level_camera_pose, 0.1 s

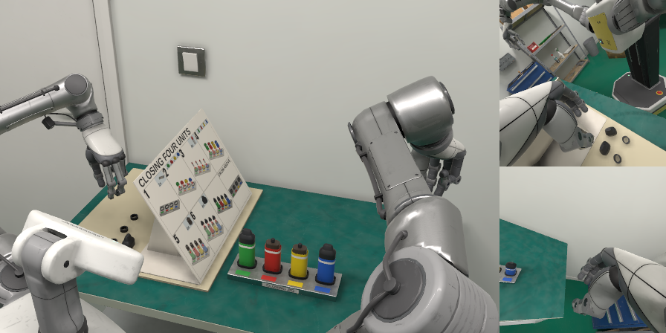R 306 548 843, 0 100 0, 68 0 74, 39, tips 14 23 134, 25 78 135, 6 78 135, -11 43 72. L -343 747 1184, 0 100 0, -71 0 71, 42, tips 14 -22 134, 26 -80 135, 7 -80 135, -11 -43 71. Base. Camera 959, 0 50 86, 100 0 0
R577637461500600500568500574039t500500500i500500500m500500500r500500500 L414687546500600500429500571042t500500500i500500500m500500500r500500500 B500500500

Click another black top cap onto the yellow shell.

L416700543500600499439500579042i500500499
